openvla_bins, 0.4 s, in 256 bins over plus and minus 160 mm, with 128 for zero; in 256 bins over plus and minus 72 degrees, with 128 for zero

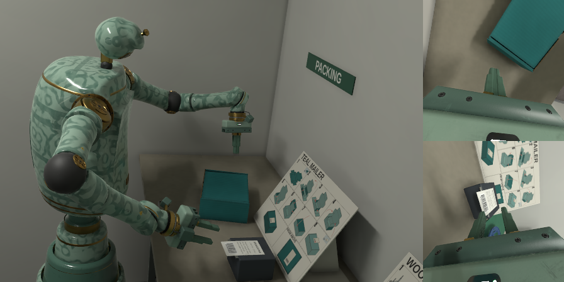R -1 264 1433, 83 29 47, 44 -86 -24, 34. L 98 38 2028, -2 99 11, -94 2 -34, 0. Base. Camera 869, 10 -93 -34

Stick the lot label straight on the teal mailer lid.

131 146 140 129 131 120 80 128 128 128 128 128 128 0 128 128 128
